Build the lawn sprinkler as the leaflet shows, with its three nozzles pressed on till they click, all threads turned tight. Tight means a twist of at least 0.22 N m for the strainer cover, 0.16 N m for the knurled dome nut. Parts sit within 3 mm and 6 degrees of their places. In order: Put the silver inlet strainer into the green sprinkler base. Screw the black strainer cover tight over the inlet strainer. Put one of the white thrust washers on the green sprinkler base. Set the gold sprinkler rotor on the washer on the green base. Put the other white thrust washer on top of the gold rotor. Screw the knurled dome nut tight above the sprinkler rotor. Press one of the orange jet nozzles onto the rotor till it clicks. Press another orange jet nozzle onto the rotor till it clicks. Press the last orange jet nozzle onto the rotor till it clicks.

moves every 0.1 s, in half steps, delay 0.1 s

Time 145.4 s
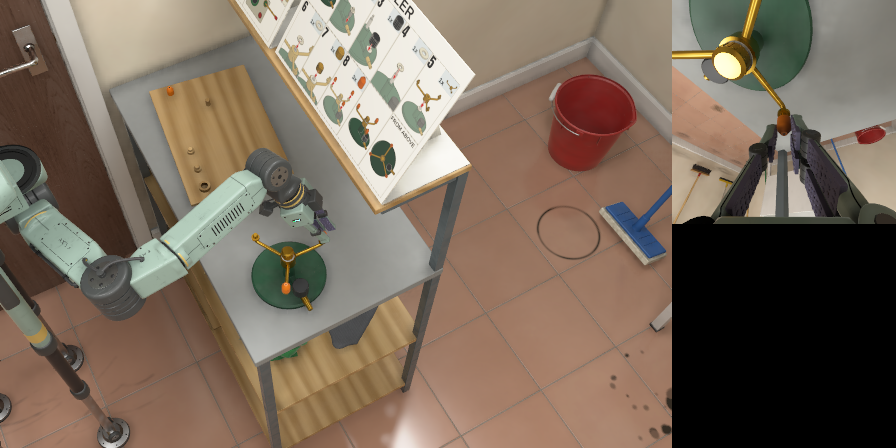C558 R500870472542591499503500600016e406828414

R500522500
R500524500498500505500
hold
hold
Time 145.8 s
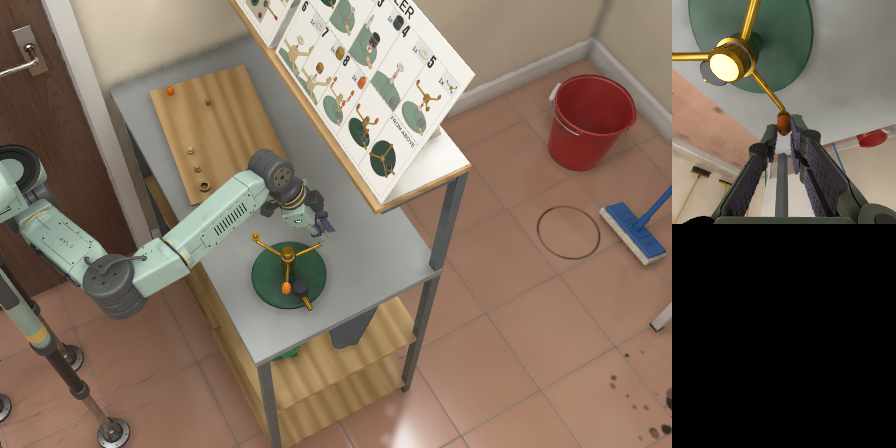C558 R500872472541591498502501600016e407828415

R499506497502500501500
R497496497503502497500
R497490497505502493500
R495484498504500491500
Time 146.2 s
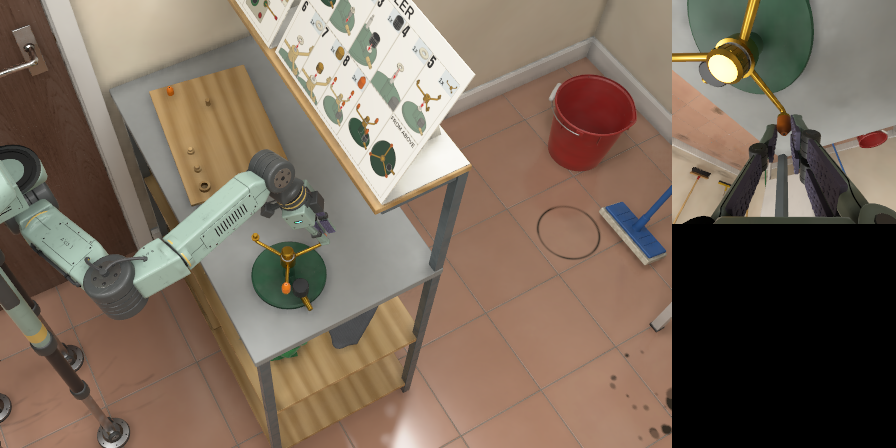C558 R500872472541591499503500600016e406828415

R496486498
hold
hold
R502502501
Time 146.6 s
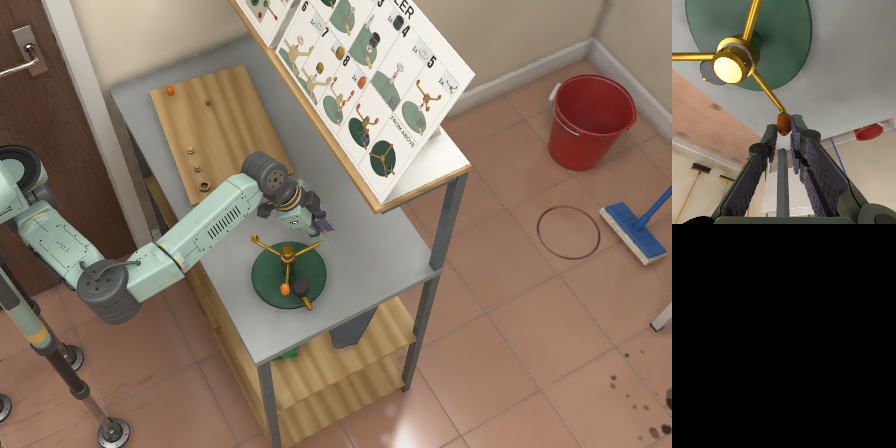C558 R499870472545589500503498600016e404828413

R504508502500500500513
hold
hold
hold
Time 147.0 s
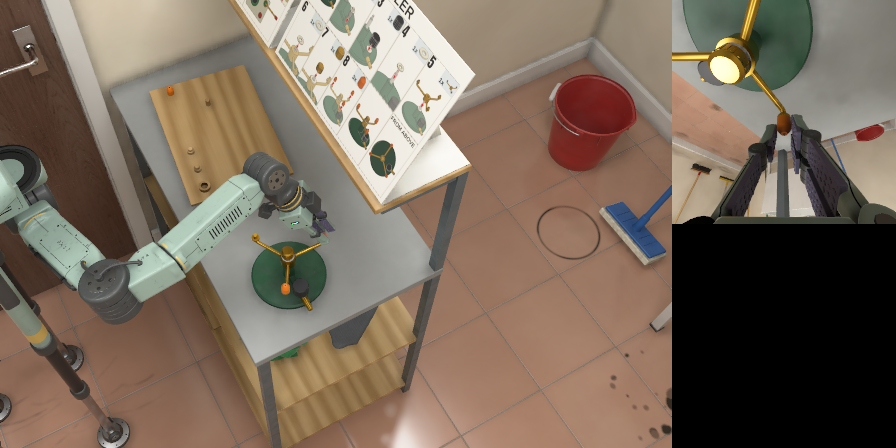C558 R499871472545589500503498600017e404829413

hold
hold
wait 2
R497480501
R496462505500498500500
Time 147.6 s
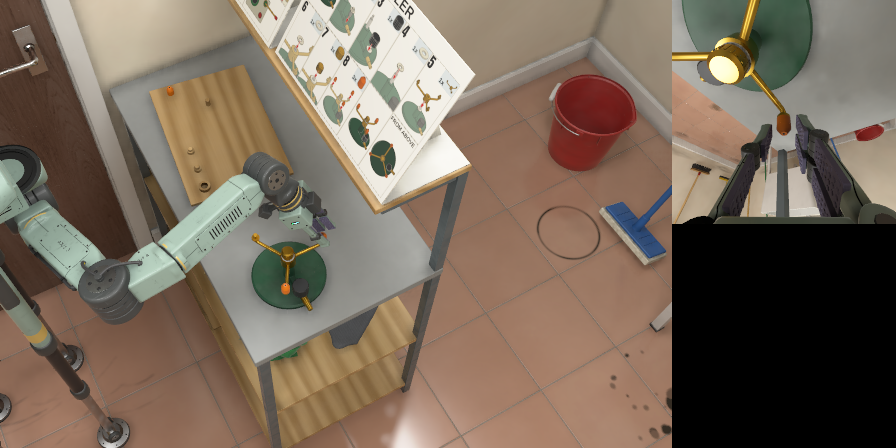C558 R499871472545589500503498600029e404829413

R481456522501494498500
R461468544500492500503
R440482565500488500500
R429492580500484500500e499494502
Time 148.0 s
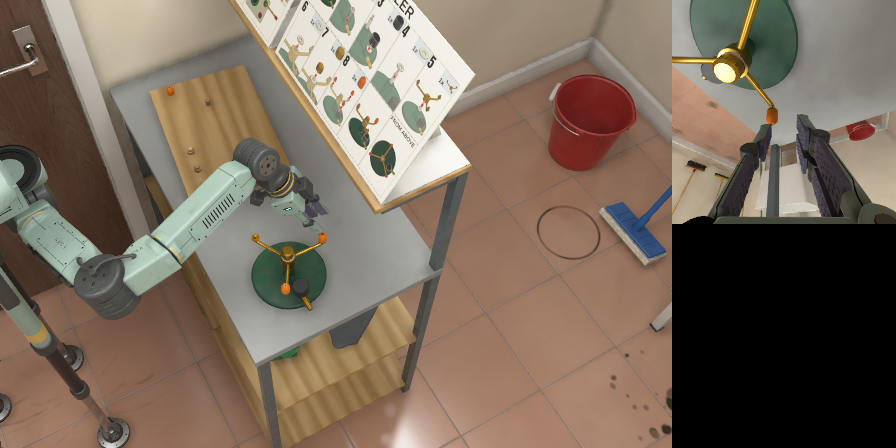C558 R494863478545589502499498600032e403825413

R424502589500480500500
R423508590500476500500
R421512590500476500500
R420512591501474498500
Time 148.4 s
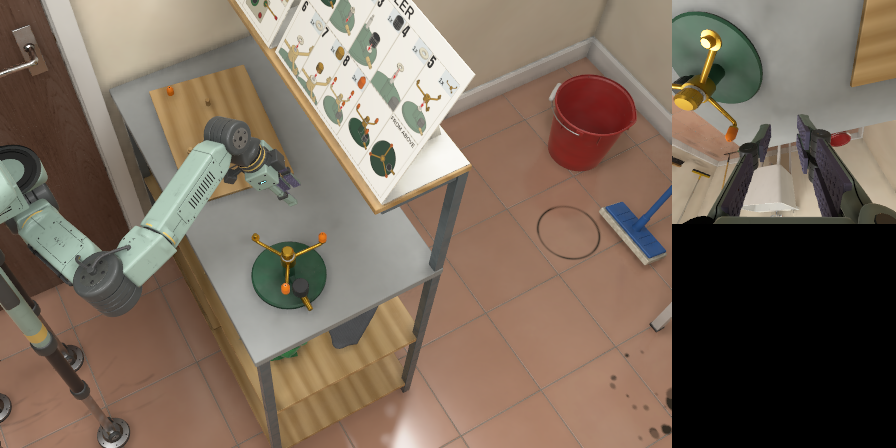C558 R478864496545589509484499599032e404823414

R423512590501472498500
R420512591500470500500
R418512591500470500500
R421510590500470500500
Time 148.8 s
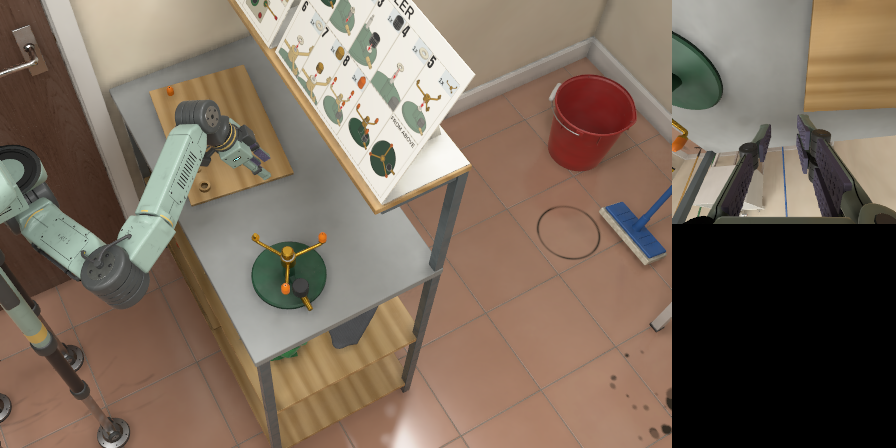C558 R462866514544588517465499594032e406823418

R420512591498470499500
R420512591498470499500
R421512590497470501500
R420510591499468502500
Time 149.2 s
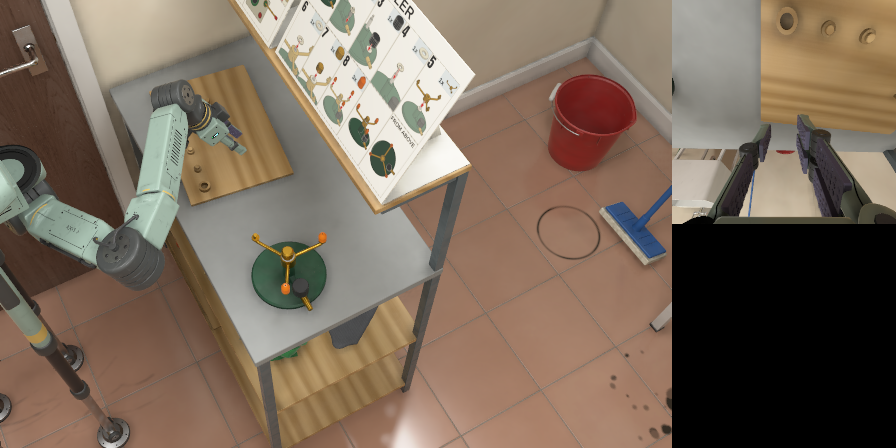C558 R448868530541588523449501586032e413821426

R420512591499468502500
R422512588499470502500
R420510587498472504500
R419510589498472504500
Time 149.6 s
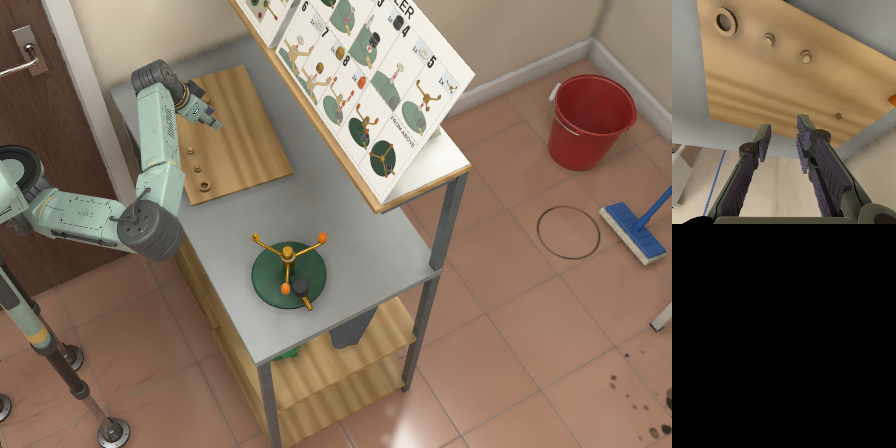C558 R429871551534589531430502571032e420819440

R421512590499472502500
R422512588499474502500e529508598
R422514588499476502500e534536605
R424520589501478503500e527538608
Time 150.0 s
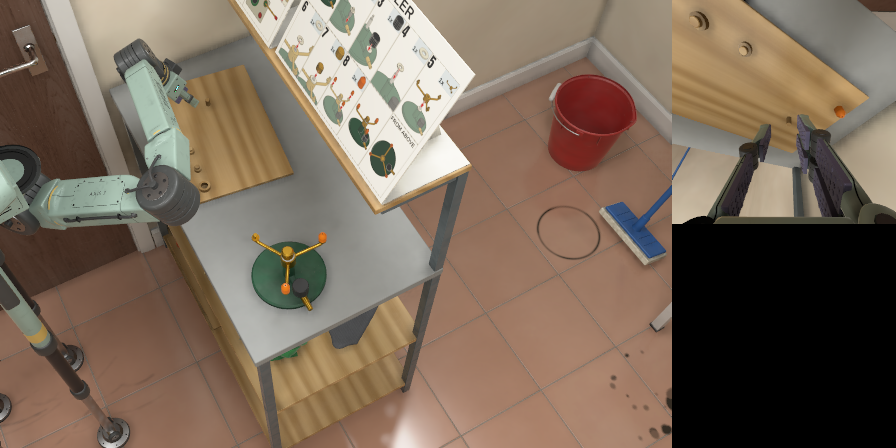C558 R413873569526590535418502557032e426818459

R429532587501480503500e515528605
R436538581501482503500
R455542561502488501500
R478540534502494501500
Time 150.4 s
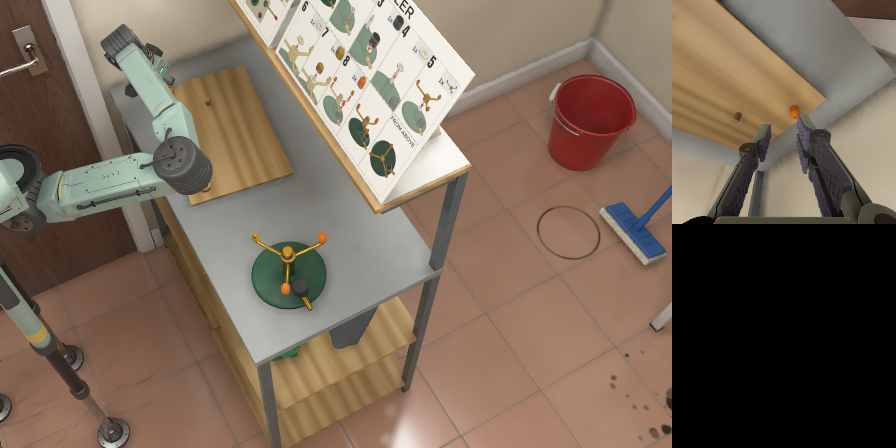C558 R399880586519590538411500545032e430824481

R494526515
hold
hold
hold
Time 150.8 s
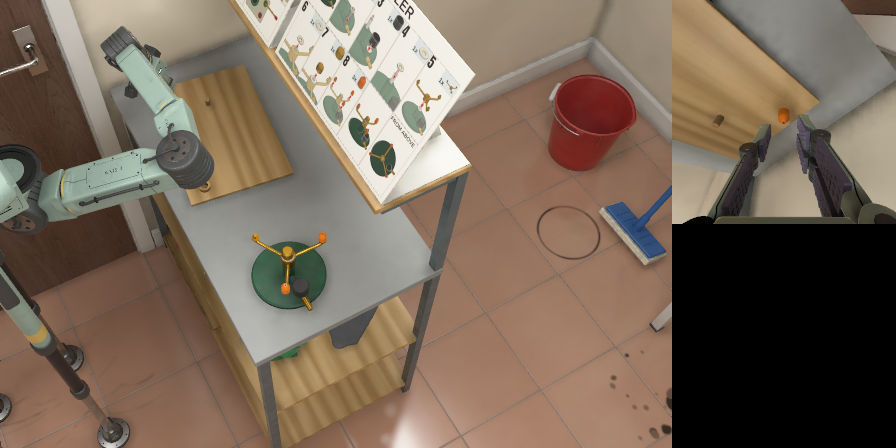C558 R397884589519590539410500544032e430827486

R504516506500498500500
R508532512
R509540515
R507536514
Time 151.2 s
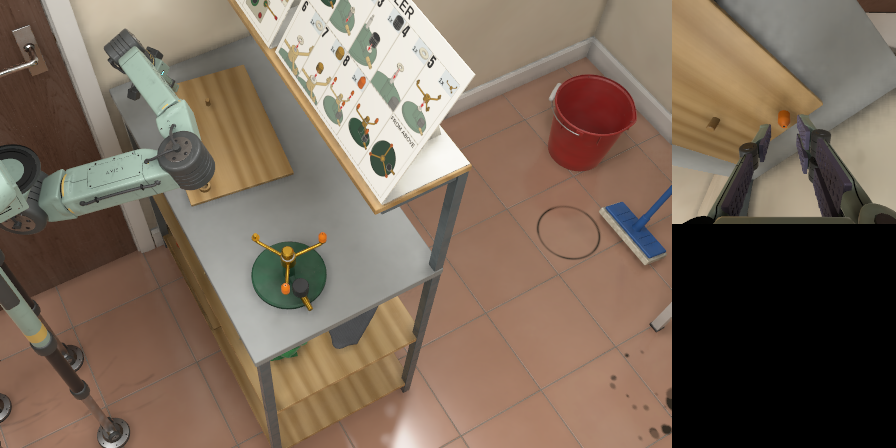C558 R398888591518590539410500543032e430828487

R505522509
hold
hold
R500498500500500500467
hold
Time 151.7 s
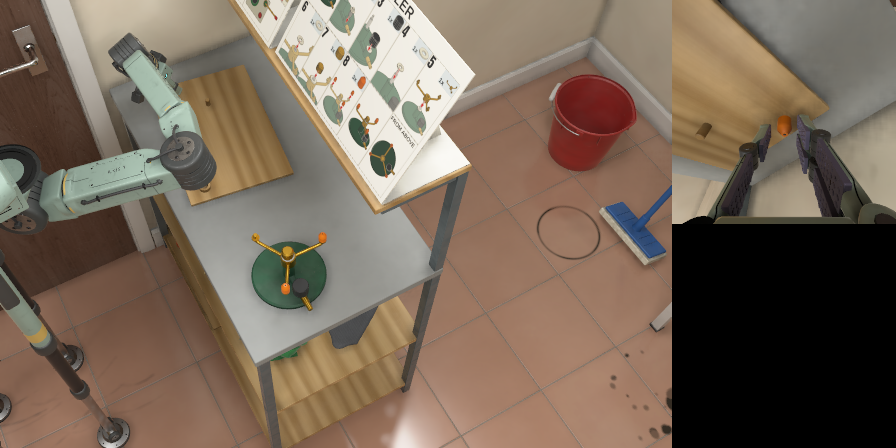C558 R399892592518590539410500543032e431831489

R500500500
hold
hold
hold
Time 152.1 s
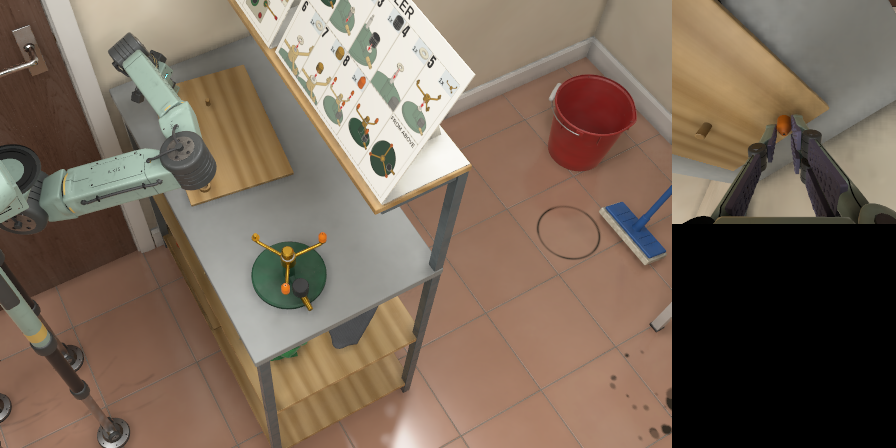C558 R399892592518590539410500543017e431830489

hold
hold
hold
hold
R503482493500502500500
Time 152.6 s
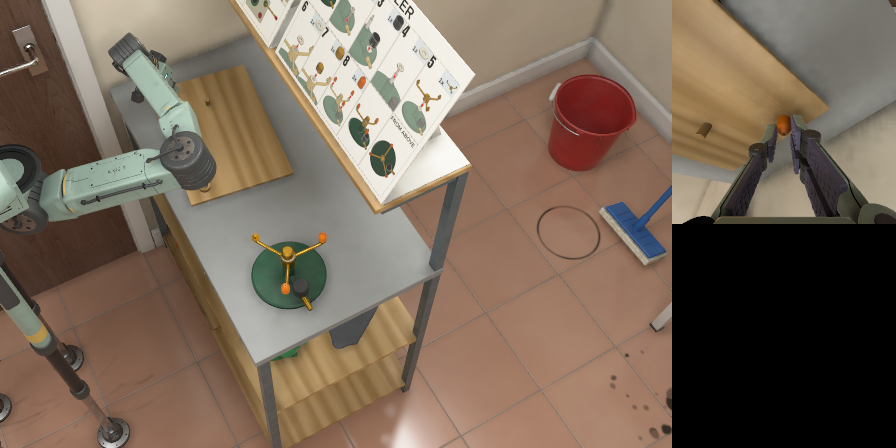C558 R399892592518590539410500543017e431830489

R510464483500506500500
R524454456501510498500
R538458429501516498500
R549464410501520498500
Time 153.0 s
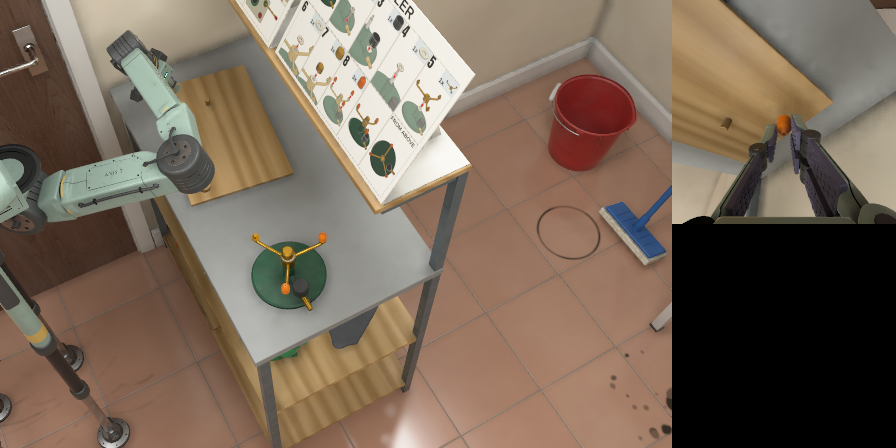C558 R401886588520590539411500546016e430827484

R552470403501524498500e493490398
R553478399501526498500
R556482398501528498500
R557482396501532498500
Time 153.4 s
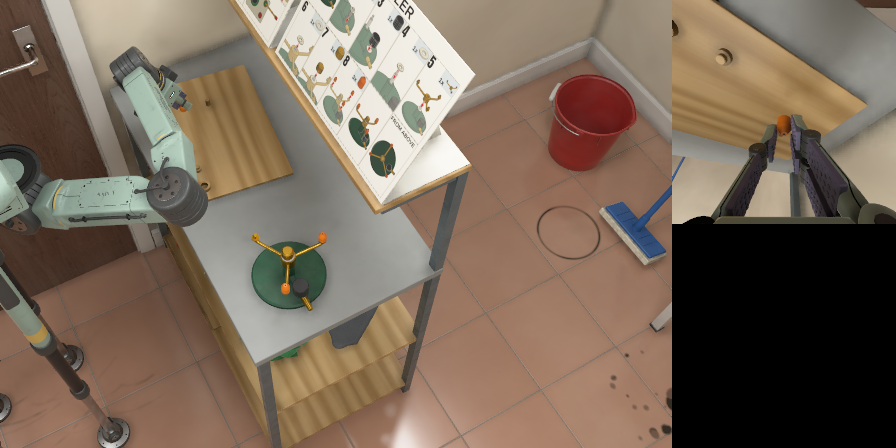C558 R413879566528589536421500561016e429825463

R555480395501534498500
R554482397500534500500
R557482396500534500500
R556482398502534501500
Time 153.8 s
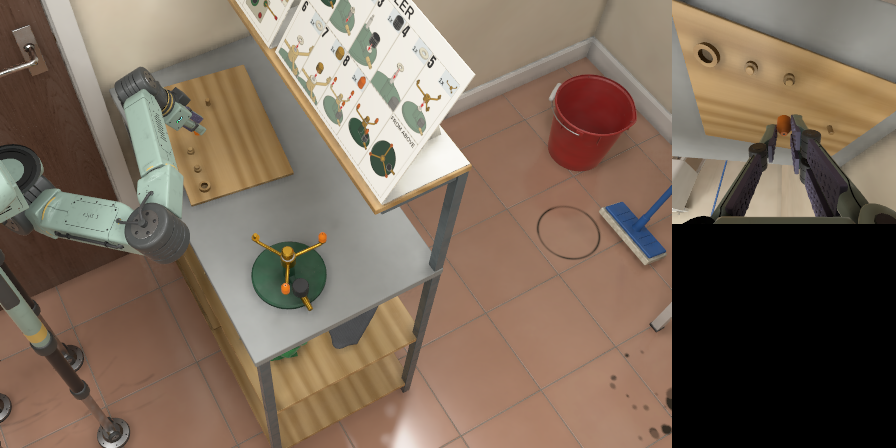C558 R424875545537588529438500578016e422823441

R553482399502534501500
R555482395499536502500
R555480395499534502500
R554482397499534502500
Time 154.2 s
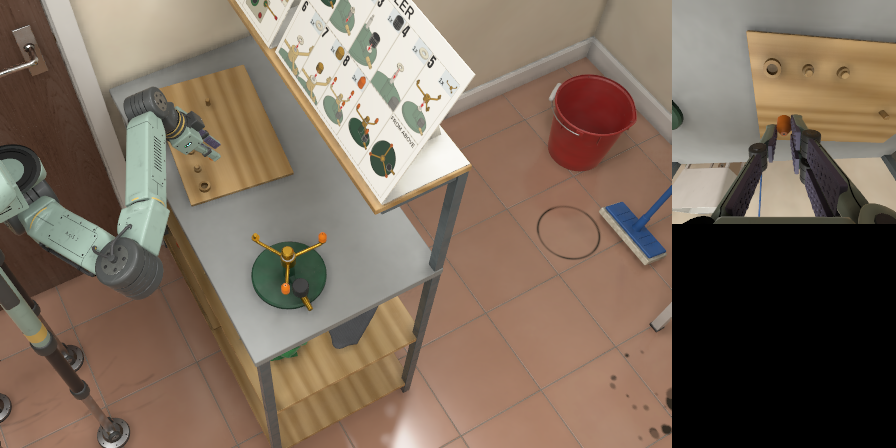C558 R435871524542588521458499591016e412824423

R554482397499534502500e448510444
R554482397498532504500
R555482395498530504500
R554482397497528503500
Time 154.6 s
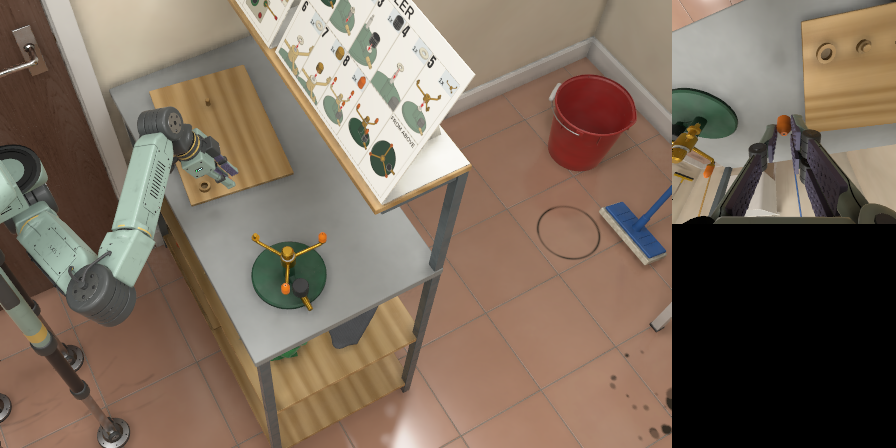C558 R445868505543589512477498597016e401827410

R553482399497528501500
R553484399497524501500
R549488404497520501500
R541496422498514499500
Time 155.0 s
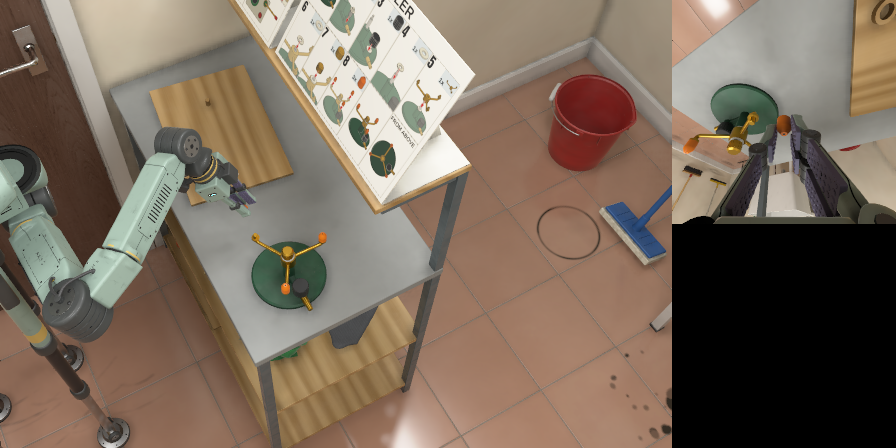C558 R457864482543590502497499600016e391827403

R527504449498508499500
R514506473498504499500
R506502492
hold
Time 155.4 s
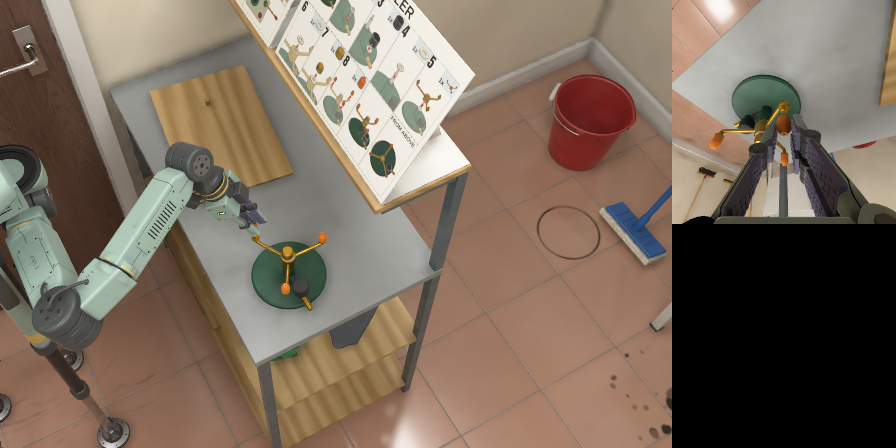C558 R462865472543590499503500600016e387829400

hold
R499512502
R499524502
R501526503
R502518501
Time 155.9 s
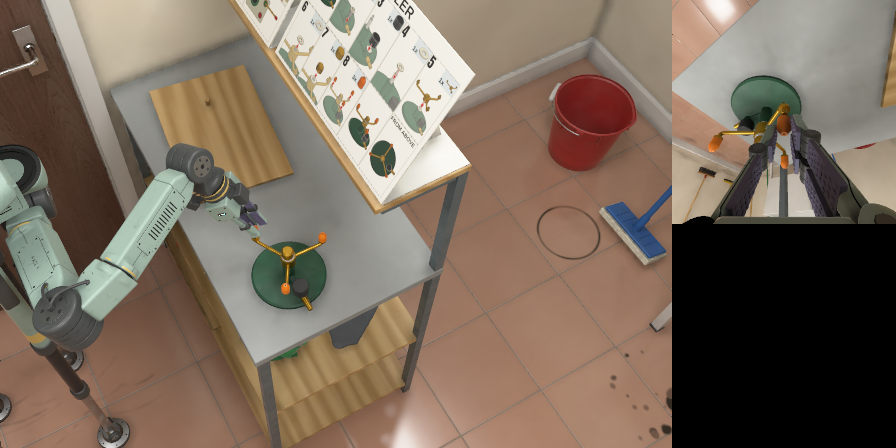C558 R462867472543590499503500600016e387830399

R500516500
R498516499499500497500
R500518500
R500518500497500497500
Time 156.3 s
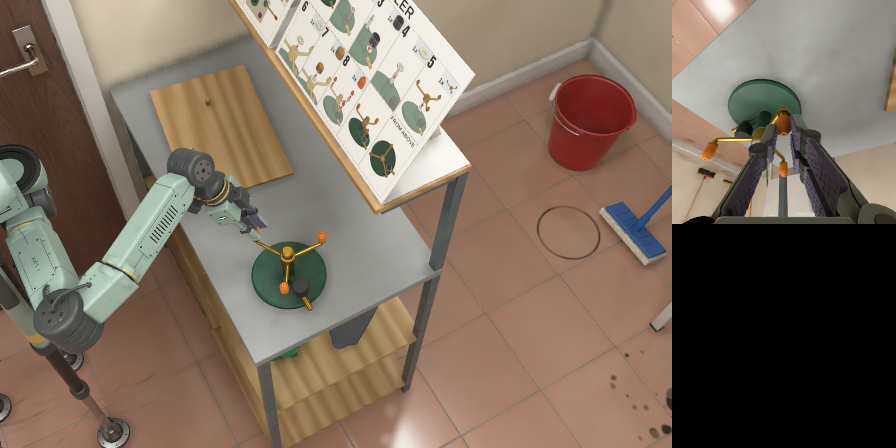C558 R462870473543590499503500600017e387831399

R500520500
R500522500499500497500
R500522500
R500514500
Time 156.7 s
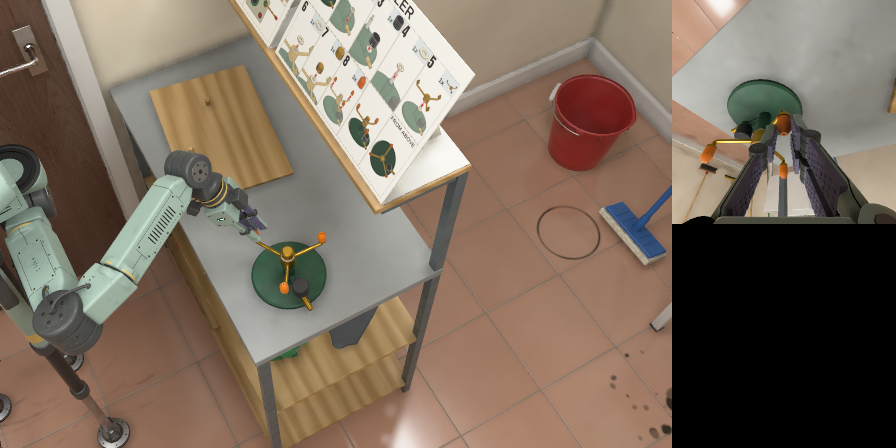C558 R462872473546589498503501600016e386832399

R503506499500500504500
R503496499501500507500
R503488497504502511500
R503484497507500510500
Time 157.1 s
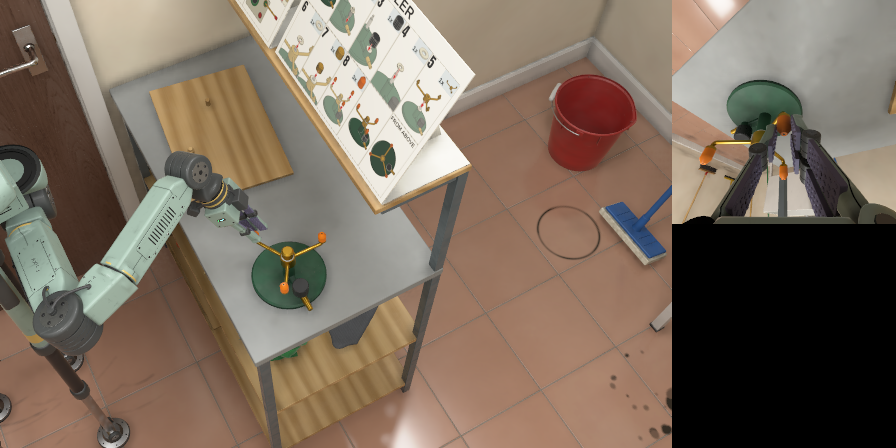C558 R462872473545589498503501600016e387832399

R503488497504500506500
hold
hold
hold
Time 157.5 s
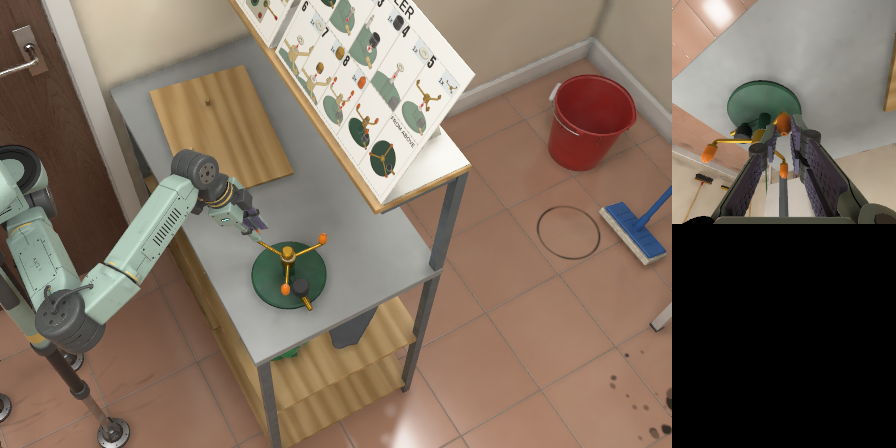C558 R463870472541591500503498600016e387832399

R497502501
R497506501500498500513
R496508500
hold
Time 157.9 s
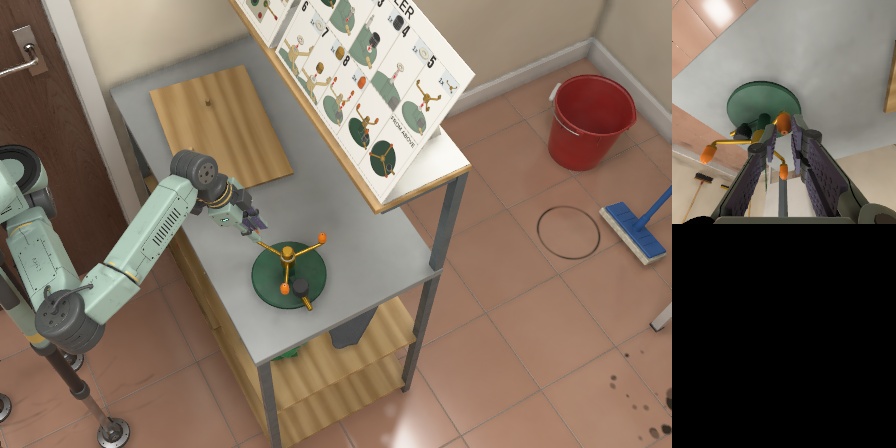C558 R463871472541591500503498600018e387832399

hold
hold
hold
R502480501
R503456497500502500540
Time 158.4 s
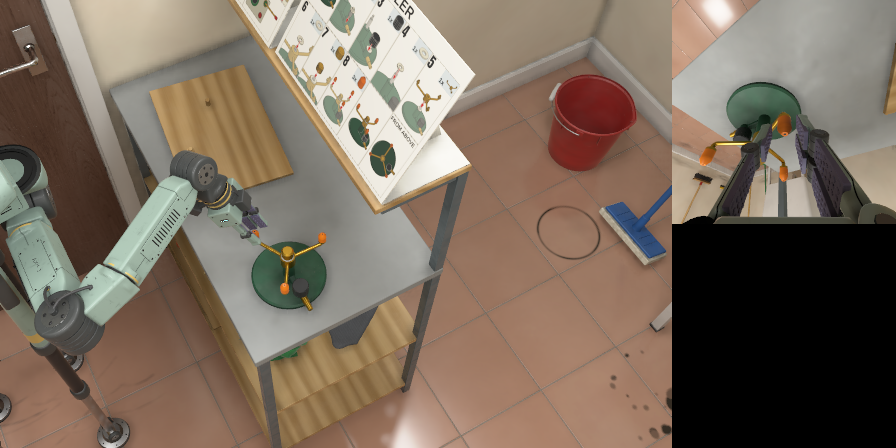C558 R462871472541591501502498600030e387832399

R513432486500504496500
R522420475497508492500
R531412464496510489500
R535412461496510489500
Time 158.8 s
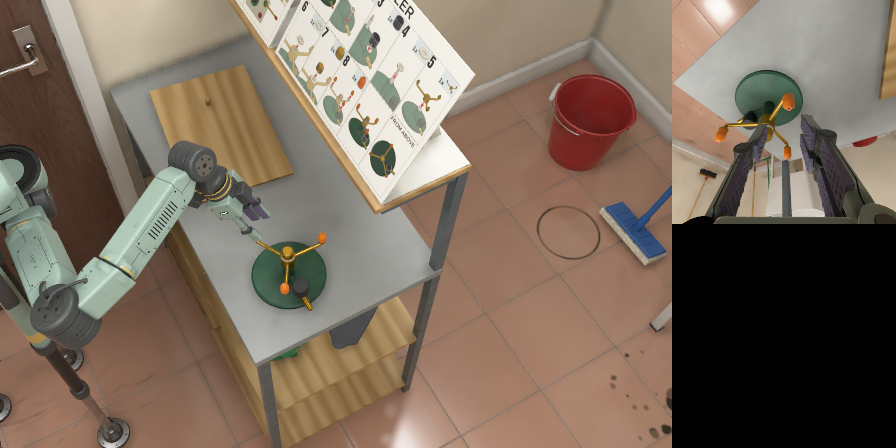C558 R465859470543590499505499600046e386827400

R531436464499508493500
R527460475500504496500
R516482488499502497500
R506494496
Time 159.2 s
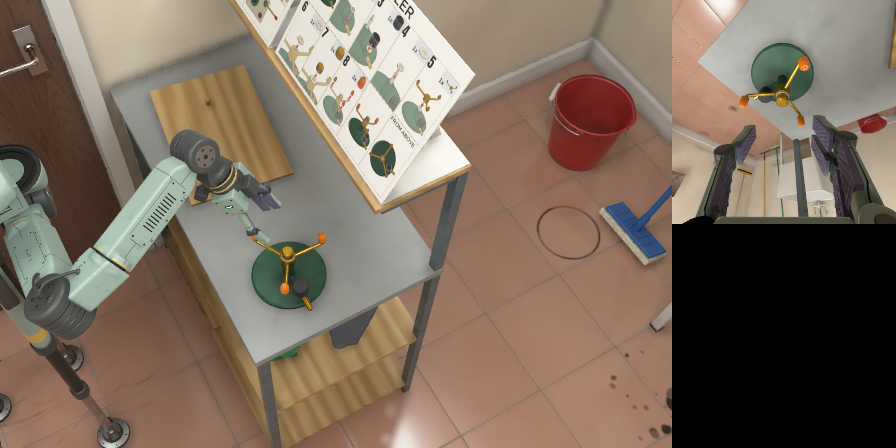C558 R471845463547588496510499599070e385821402

hold
hold
hold
hold
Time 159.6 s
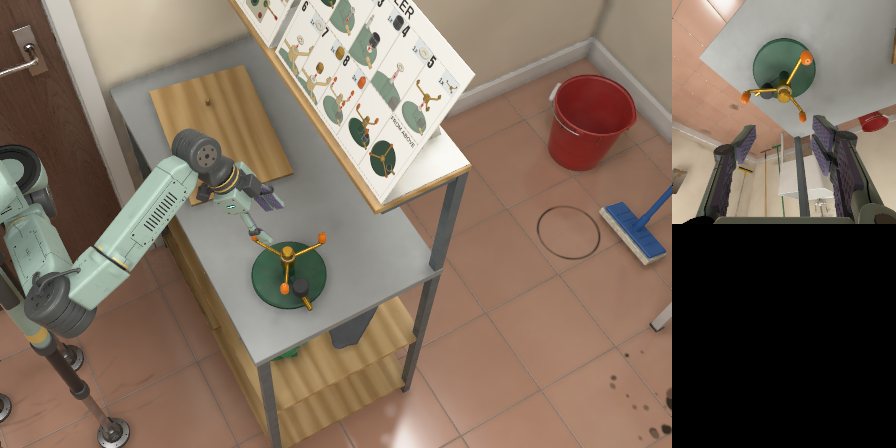C558 R472844462548588495511500599070e386821402

hold
hold
hold
hold
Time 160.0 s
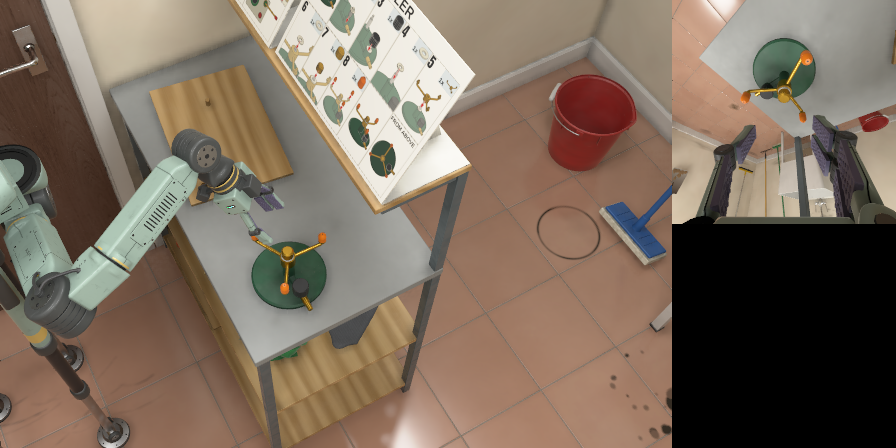C558 R472845462548588495511500599070e385821402

hold
hold
hold
hold
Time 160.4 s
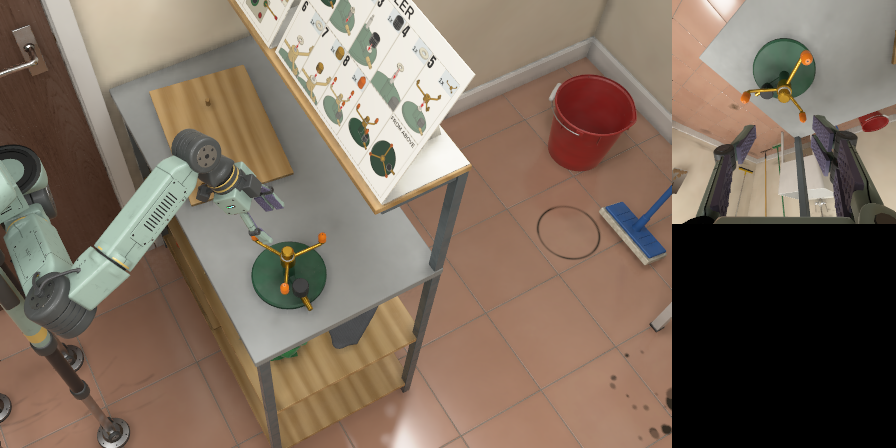C558 R472845462548588495511500599070e385821402

done
